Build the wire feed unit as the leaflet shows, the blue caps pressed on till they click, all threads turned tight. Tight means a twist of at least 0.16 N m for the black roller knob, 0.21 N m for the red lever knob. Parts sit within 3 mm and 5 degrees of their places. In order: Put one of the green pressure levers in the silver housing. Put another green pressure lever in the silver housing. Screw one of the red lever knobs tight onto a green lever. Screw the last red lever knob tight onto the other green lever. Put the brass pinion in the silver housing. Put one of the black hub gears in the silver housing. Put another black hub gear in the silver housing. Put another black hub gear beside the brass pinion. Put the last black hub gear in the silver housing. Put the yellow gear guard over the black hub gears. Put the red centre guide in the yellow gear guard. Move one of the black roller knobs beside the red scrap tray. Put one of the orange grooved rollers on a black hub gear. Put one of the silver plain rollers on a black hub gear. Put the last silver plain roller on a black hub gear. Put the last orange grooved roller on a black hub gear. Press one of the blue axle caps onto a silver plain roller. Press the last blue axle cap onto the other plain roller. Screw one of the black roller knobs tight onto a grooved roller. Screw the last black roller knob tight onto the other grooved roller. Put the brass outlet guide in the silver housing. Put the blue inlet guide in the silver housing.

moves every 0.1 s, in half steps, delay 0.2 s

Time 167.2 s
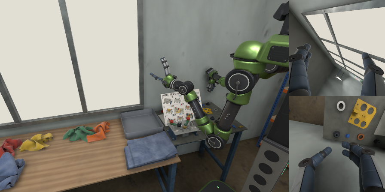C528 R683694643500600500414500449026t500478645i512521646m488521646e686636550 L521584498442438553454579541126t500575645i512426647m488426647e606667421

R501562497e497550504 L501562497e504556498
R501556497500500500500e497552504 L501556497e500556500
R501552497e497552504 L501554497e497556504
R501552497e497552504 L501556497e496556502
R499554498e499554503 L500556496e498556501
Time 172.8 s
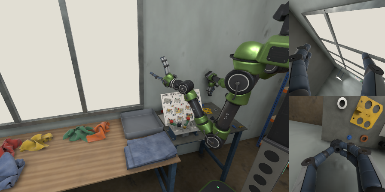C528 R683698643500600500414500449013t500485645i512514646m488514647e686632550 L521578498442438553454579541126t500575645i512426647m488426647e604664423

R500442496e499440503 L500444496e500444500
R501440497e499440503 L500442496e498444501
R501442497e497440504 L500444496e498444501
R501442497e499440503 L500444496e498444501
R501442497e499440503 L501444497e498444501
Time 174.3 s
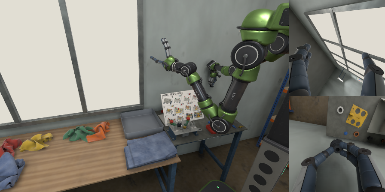C528 R683673643500600500414500449013t500485645i512514646m488514647e686604550 L520553498442438553454579541126t500575645i512426647m488426647e605637421

hold
R499496494
R494494480
R486494464
R470492430500498500500
R455490397t500509497m500491496
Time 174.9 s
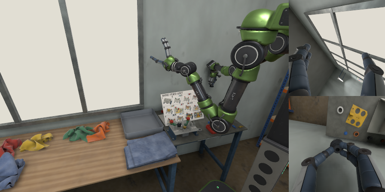C528 R683673642500600500414500449013t500485645i512514646m488514647e686607548 L520553498442438553454579541126t500575645i512426647m488426647e605637421

R443488365 L500498496
R435486346498498501500
R433486338498496501500
R430488336
R426492338498496501500
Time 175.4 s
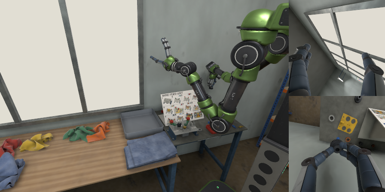C528 R672671621500600500415500448013t500484645i512514646m488513646e685623527 L520553498442438553454579541126t500575645i512426647m488426647e605637421

R423496340
R419500341496498502500
R416504343496498502500
R411510348
R406516351497496504500
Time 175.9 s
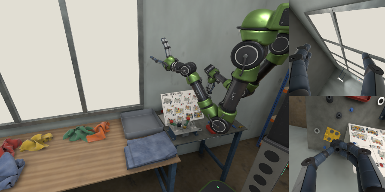C528 R656670590499600500416500446013t500484645i512514646m488513646e685632506 L520553498442438553454579541126t500575645i512426647m488426647e605637422

R400522356500494504500
R395528361501492506500
R390534368502490508500
R384540373500490509500
R379548381498492510500
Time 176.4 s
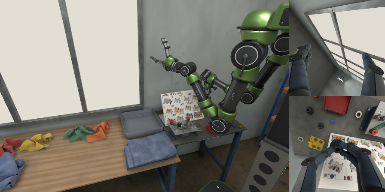C528 R636674562497600501418498443013t500484645i512514646m488513646e686635494 L520553498442438553454579541126t500575645i512426647m488426647e605637422

R375554387497494508500
R372558393496496505500
R371560396
R375558399494502497500
R383556406495506494500
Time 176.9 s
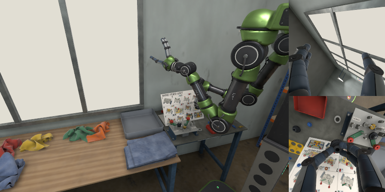C528 R611685540493600500421495439013t500484645i512514646m488513646e677633492 L520553498441438553454579541126t500575645i512426647m488426647e605637422

R405552423
R429548442498504496500
R459542465
R482534482
R496522493
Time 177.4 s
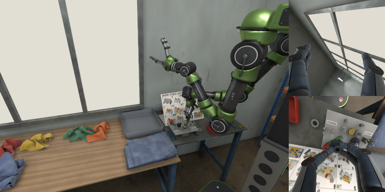C528 R591696525497600498419496441013t500484645i512514646m488513646e660627492 L520553497441438553454579541126t500575645i512426647m488426647e605637422

R501510497
hold
hold
hold
hold
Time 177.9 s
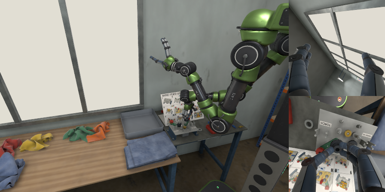C528 R589700524497600498419496442013t500484645i512514646m488513646e658626492 L520553497442438553454579541126t500575645i512426647m488426647e605637422

hold
hold
hold
hold
R505498502
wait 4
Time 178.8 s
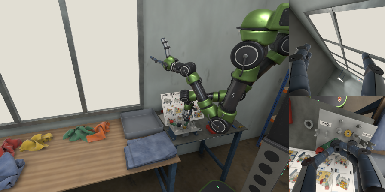C528 R589700524497600498419496441013t500484645i512514646m488513646e659626492 L520553497442438553454579541126t500575645i512426647m488426647e605637422

R503498501
R503500505
hold
R503502505
R504504503
R503508501
R504510498
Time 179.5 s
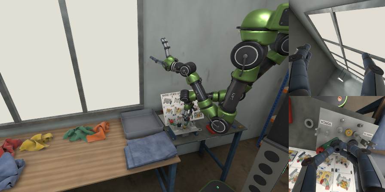C528 R589700525497600498419496441013t500484645i512514646m488513646e658626492 L520553497442438553454579541126t500575645i512426647m488426647e605637422

R502510499
R502510499
R503512501
R503510501
R503506501
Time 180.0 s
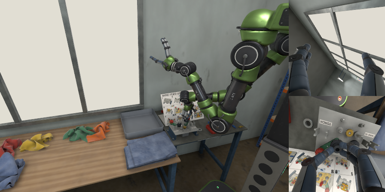C528 R589703525497600498419496442013t500484645i512514646m488513646e658625493 L520553497442438553454579541126t500575645i512426647m488426647e605637422

hold
R504500498
R503500496
R504500495
R505500497
